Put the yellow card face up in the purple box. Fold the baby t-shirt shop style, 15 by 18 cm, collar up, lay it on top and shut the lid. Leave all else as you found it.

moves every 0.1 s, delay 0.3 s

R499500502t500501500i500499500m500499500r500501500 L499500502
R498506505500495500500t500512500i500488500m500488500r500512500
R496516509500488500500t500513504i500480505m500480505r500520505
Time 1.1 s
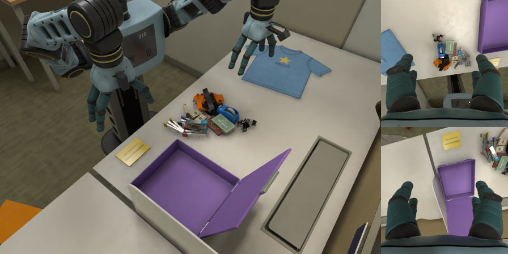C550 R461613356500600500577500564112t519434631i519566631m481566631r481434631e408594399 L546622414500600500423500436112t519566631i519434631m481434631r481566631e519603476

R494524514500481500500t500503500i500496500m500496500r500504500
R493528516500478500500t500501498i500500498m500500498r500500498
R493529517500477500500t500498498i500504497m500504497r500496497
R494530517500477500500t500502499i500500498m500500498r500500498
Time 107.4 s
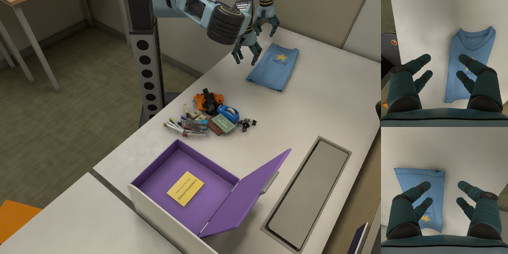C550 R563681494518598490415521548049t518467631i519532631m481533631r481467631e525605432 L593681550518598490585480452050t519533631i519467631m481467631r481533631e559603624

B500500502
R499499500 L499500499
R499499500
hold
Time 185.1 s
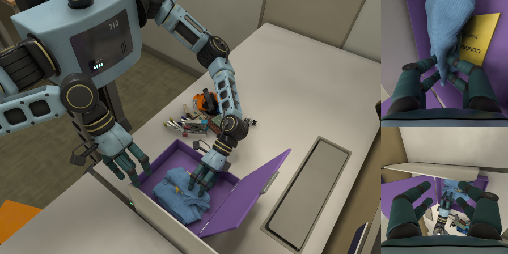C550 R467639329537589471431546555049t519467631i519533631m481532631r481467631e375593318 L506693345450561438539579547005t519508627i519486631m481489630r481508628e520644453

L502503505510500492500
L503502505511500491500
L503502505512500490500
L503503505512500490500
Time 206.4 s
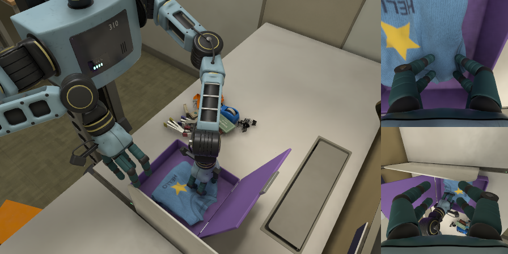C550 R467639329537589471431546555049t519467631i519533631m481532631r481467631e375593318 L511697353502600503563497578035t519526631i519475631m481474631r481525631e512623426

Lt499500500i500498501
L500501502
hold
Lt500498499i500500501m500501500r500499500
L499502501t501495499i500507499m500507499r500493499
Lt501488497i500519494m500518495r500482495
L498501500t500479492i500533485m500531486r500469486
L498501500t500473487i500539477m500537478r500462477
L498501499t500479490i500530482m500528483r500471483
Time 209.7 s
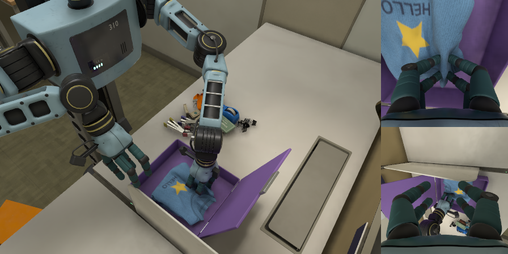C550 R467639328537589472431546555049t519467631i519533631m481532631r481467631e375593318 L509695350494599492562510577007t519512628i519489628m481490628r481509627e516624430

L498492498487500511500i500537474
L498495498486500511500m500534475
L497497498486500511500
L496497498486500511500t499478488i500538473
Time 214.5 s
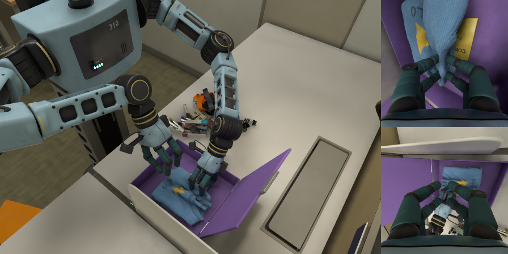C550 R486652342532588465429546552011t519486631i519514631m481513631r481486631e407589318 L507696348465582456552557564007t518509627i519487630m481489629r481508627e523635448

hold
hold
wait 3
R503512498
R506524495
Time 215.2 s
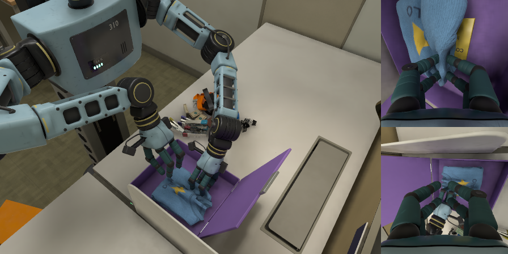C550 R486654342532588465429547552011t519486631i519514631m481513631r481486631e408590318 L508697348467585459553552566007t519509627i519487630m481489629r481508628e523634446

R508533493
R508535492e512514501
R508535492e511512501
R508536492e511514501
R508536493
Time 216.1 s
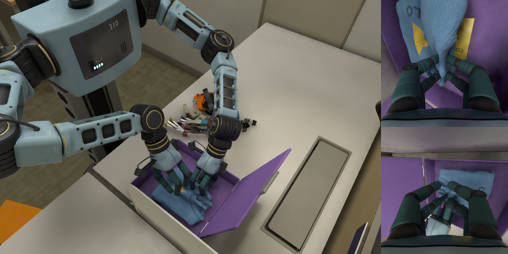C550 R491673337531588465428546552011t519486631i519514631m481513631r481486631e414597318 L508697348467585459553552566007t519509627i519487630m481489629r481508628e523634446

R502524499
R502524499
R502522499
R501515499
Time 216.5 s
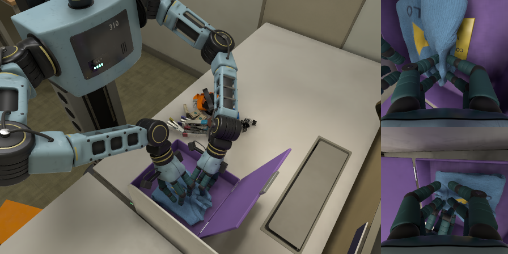C550 R493683335532588465428546552011t519486631i519514631m481513631r481486631e416603318 L508697348467585459553552566007t519509627i519487630m481489629r481508628e523634446

hold
hold
hold
hold
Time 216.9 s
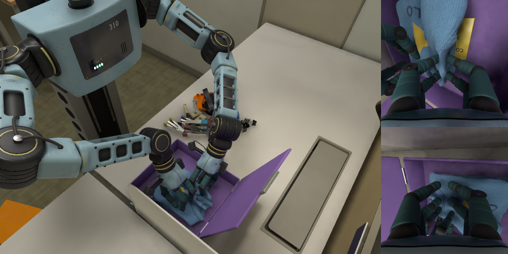C550 R494691335532588465428546552011t519486631i519514631m481513631r481486631e418607319 L508697348467585459553552566007t519509627i519487630m481489629r481508628e523634446

R500501501
R500503501
R500504501
R500505501
R500505501e505499502
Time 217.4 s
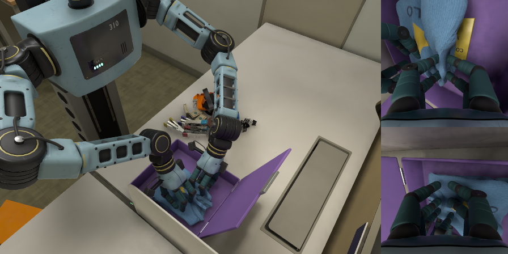C550 R494691334532588465429547552011t519486631i519514631m481513631r481486631e418608319 L508697348467585459553552566007t519509627i519487630m481489629r481508628e523634446

R499506501e504501502
R500505500
R499506500
R499506500
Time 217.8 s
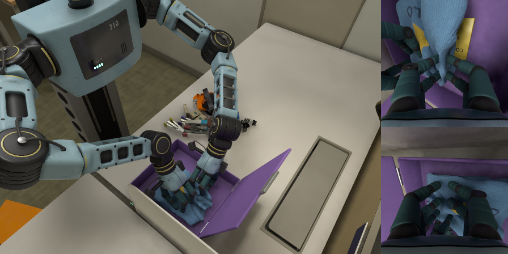C550 R494693335532588465429547552011t519486631i519514631m481513631r481486631e419608320 L508697348467585459553552566007t519509627i519487630m481489629r481508628e523634446

R499506501m500502501
R500507501
R500500500m500505502 L500500501
Rm500507503
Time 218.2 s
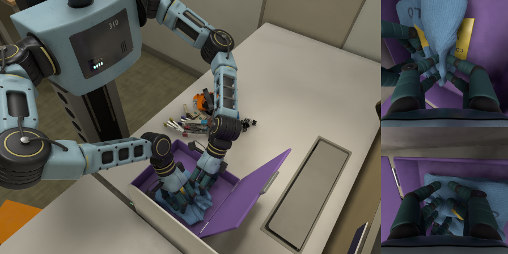C550 R494695335532588465429547552011t519486631i519514631m481512630r481486631e420609320 L508696349467585459553552566007t519509627i519487630m481489629r481508628e523633446

Rm500508503
Ri500502500m500508503
Rm500508503
Rm500509503
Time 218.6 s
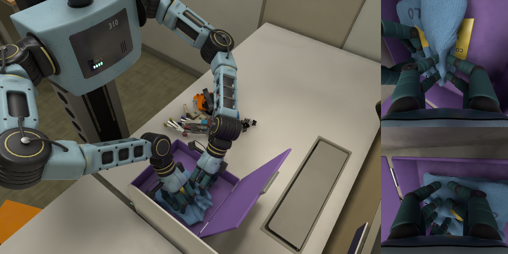C550 R494695335532588465429547552010t519486631i519513631m481510630r481486631e420609320 L508696349467585459553552566007t519509627i519487630m481489629r481508628e523633446

hold
Ri500501501m500509503 L500500502502500498500
Rm500510503 L502501503506500495500
L503501504509500493500
Rm500510503 L503501505510500492500
Rm500511503 L503501505510500492500t500478488
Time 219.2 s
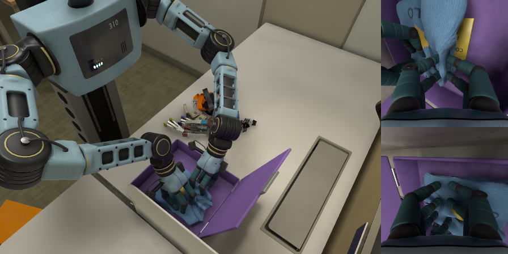C550 R494695335532588465429547552012t519486631i519514631m481512630r481486631e419609320 L508696349468585459553552567007t519509627i519487630m481489629r481508628e523633446

L503500505509500492500
Rm500511503 L502500504509500492500
Rm500511503 L502500504509500493500r500467475
Rm500512503 L502500504509500493500t500477487
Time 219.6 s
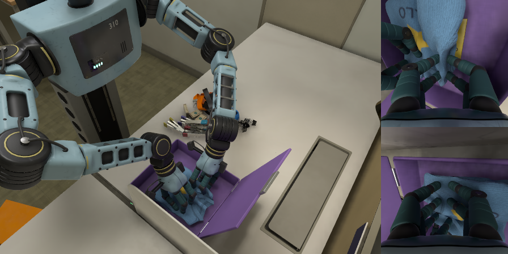C550 R494695335532588465429547552012t519486631i519514631m481512630r481486631e419609320 L509697350475591468557540572007t519510627i519487630m481489629r481508628e522630443

L502500504509500493500
L502500503507500494500
Rm500512503
hold
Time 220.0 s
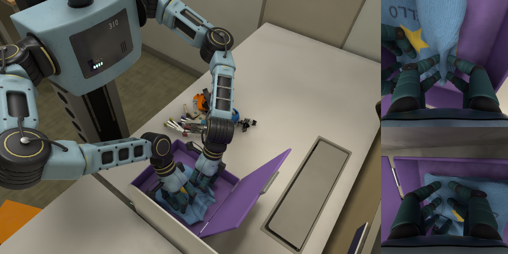C550 R494695335532588465429547552012t519486631i519514631m481513631r481486631e419609320 L510697352482596478560528575007t519510628i519487630m481489629r481508628e521627438

hold
Ri500500499m500513504
hold
hold
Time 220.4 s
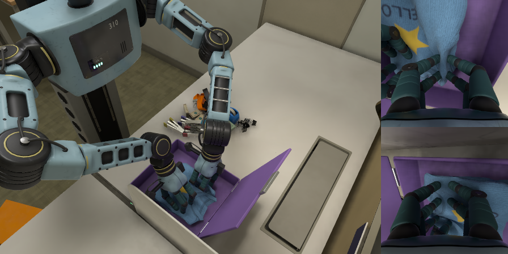C550 R494695335532588465429547552012t519486631i519514631m481513631r481486631e419609320 L511697352487598484561521577007t519510628i519488630m481489629r481508628e520626436

Rm500513503
L499499501501500499500
Ri500500501 L499496501503500498500
L499493501505500496500t500478487i500537473m500534475r500468476
L500493500506500495500t500488494i500525485m500522487r500480488
L499494500506500495500t500504501i500502498m500500499r500502500
Rm500513503 Lt500514503i500488501m500486502r500516503
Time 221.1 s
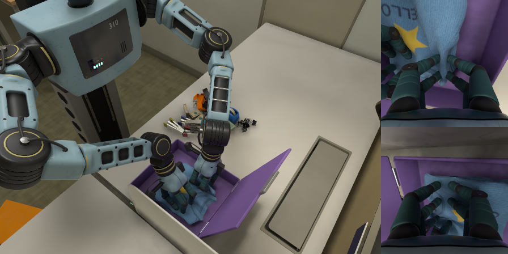C550 R494695335532588465429547552012t519486631i519514631m481514631r481486631e419609320 L511696352488598485561519577007t519510628i519488630m481490629r481508628e519625435

L499498501502500498500t500514503i500486502m500484503r500517503
L500499501t500512502i500486502m500485503r500516503
Lt500504500i500494501m500494501r500507501
Li500499500m500499500r500501500
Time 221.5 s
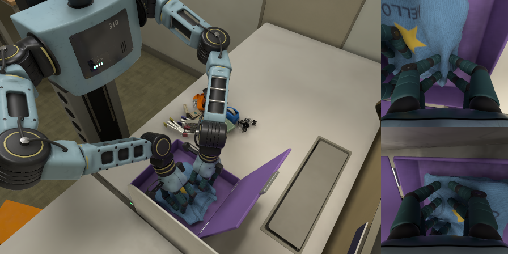C550 R494695335532588465429547552012t519486631i519514631m481514631r481486631e419609320 L511694352493599491562511578015t519516630i519485630m481486629r481513629e518623432

Rm500513504 Lt500498500
hold
Lt500499500
hold
Rm500514503
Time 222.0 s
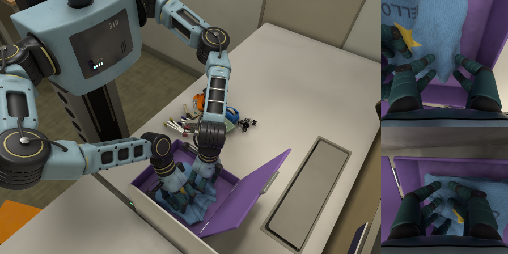C550 R494695335532588465429547552012t519486631i519514631m481514631r481486631e419609320 L511694352494600492562510578035t519525631i519475631m481474631r481526631e517623432

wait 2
L499500501501500499500t500495500i500505500m500505500r500495500
L499501500502500499500
L499501500502500499500t500495500i500505500m500505500r500495500
L499501499502500499500t500495500i500505500m500505500r500495500
Lt500495500i500505500m500505500r500495500
L499500500501500499500t500495500i500505500m500505500r500495500
Lt500495500i500505500m500505500r500495500
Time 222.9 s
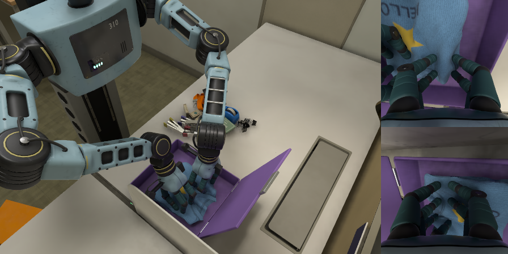C550 R494695335532588465429547552012t519486631i519514631m481514631r481486631e419609320 L511694352495600494562508578025t519520631i519479631m481479631r481521631e516623431

Lt500495500i500505500m500505500r500495500
Lt500494500i500506500m500506500r500495500
Lt500494500i500506500m500506500r500494500
L500500501t500493499i500507499m500506499r500494499
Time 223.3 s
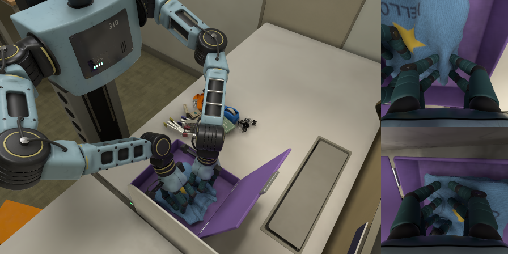C550 R494695335532588465429547552012t519486631i519514631m481514631r481486631e419609320 L510695352496600495562506578015t519515631i519484631m481484631r481516631e515623429

Lt500497498i500504498m500507499r500493499
Lt500498498i500504498m500508499r500493499
Lt500498499m500503499r500493499
Lt500491497i500514495m500512495r500488495
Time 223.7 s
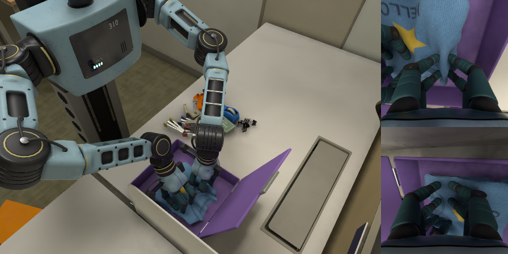C550 R494695335532588465429547552012t519486631i519514631m481514631r481486631e419609320 L510695352496600495562506578011t519511633i519485633m481488632r481511632e515623429

Lt500479490i500531484m500529483r500472483
Lt500470482i500543470m500542468r500460469
Lt500469480i500545466m500544464r500458465
hold
hold
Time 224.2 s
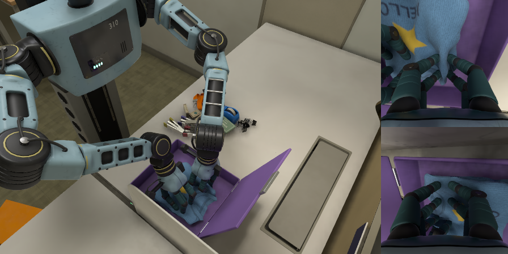C550 R494695335532588465429547552012t519486631i519514631m481514631r481486631e419609320 L511695352496600495562506578008t519510631i519486632m481488632r481509632e515623429

hold
L499497500495500504500
L498494499490500507500
L497491498487500510500
L497490498486500511500
L497490497485500512500
L497491497485501512500
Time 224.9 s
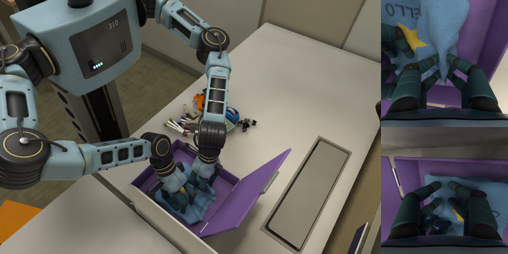C550 R494695335532588465429547552012t519486631i519514631m481514631r481486631e419609320 L510694351491599488561515577007t519509631i519486632m481489632r481509632e517623432

Rm500513503 L497493497484500513500
L498495497484500513500i500545465r500460466
L497497497484500513500
L497498497483500513500t499472482
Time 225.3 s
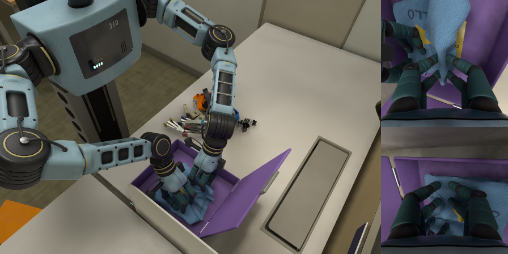C550 R494695335532588465429547552012t519486631i519514631m481514631r481486631e419609320 L509690350478593472558536573007t519508630i519486632m481488632r481508631e522626440

L497499497483500513500
L497498497483500513500
L497498496483500513500r500461467
L497498496483500513500
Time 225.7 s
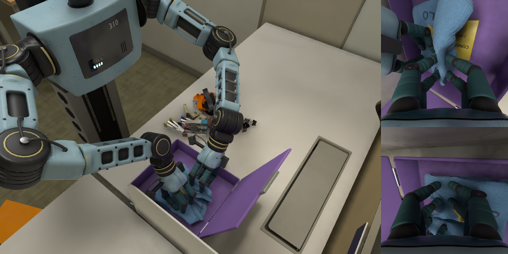C550 R494695335532588465429547552012t519486631i519514631m481514631r481486631e419609320 L507689348464582455551557564006t519507630i519485633m481488633r481507631e524631448

L496499496483500513500
L496499497484500513500m500545463
L498499498488500509500
Lr500462468
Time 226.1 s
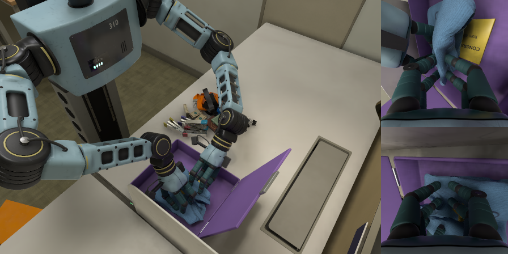C550 R494695335532588465429547552012t519486631i519514631m481514631r481486631e419609320 L506688346452565441541576551006t519506629i519484633m481487633r481507630e523639453

L499500500i500547463
Lt500475484
hold
hold
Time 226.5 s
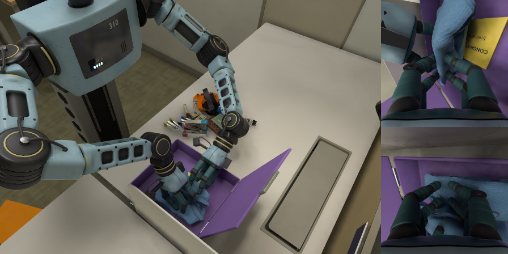C550 R494695335532588465429547552012t519486631i519514631m481514631r481486631e419609320 L505688345447552434533585541006t519506629i519484633m481487633r481506630e520645456

Lt499475484
L499500500
L499503500
Rr500500501 L499505499
L498506499
L498507499
L499507500
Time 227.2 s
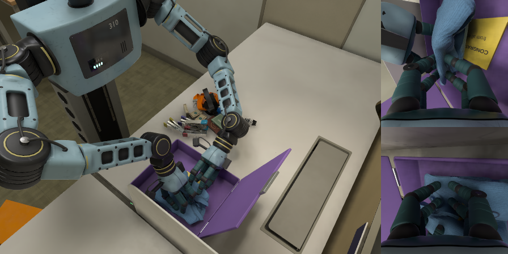C550 R494695335532588465429547552012t519486631i519514631m481514631r481486631e419609320 L505688345447552433533585541006t519506629i519484633m481487633r481506630e520645456

L500506501501500499500
L501505502503500498500
L502505503504500497500
L502505504504500496500
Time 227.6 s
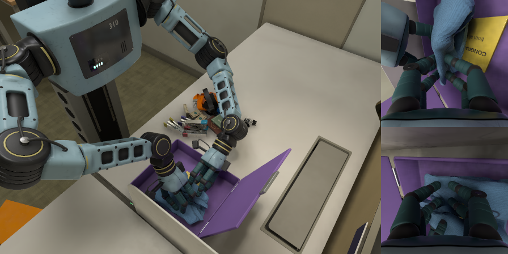C550 R494695335532588465429547552012t519486631i519514631m481514631r481486632e419609320 L505691345447552434533585541006t519506629i519484633m481487633r481506630e519646455

L502504504506500495500
L503504504508500494500
L503503504509500493500
Rr500500499 L503504505509500492500
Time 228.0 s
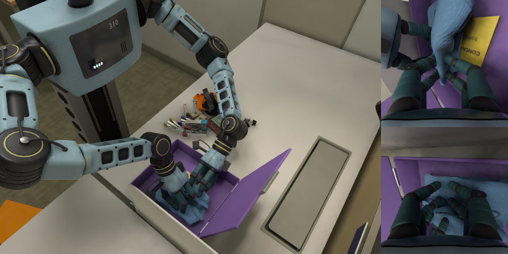C550 R494695335532588465429547552012t519486631i519514631m481514631r481486632e419609320 L505693346449557436536582544006t519506629i519484633m481487633r481506630e519645455

L502504505511500491500
L502503505512500491500
L502502504513500490500
L503502504514500489500
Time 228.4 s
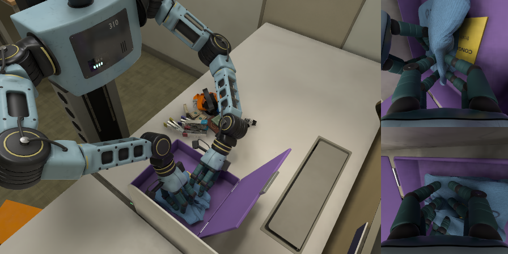C550 R494695335532588465429547552012t519486631i519514631m481514631r481486631e419609320 L507694347454567442542574552006t519506629i519484633m481488633r481507630e521641453

L503503504514500489500
L503502504514500489500i500546464
L503502504513500489500
L503501504513500489500
